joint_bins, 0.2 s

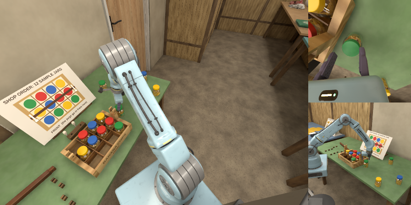R joints -3 47 -11 95 19 47 64, 620 2 109, 5 20 -98, 97 -26 0, 59. Torso joints 526. Base. Camera 5 140 751, 55 -38 -75, -57 -82 0

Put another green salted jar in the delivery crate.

128 129 128 128 129 127 128 209 128 128 128 128
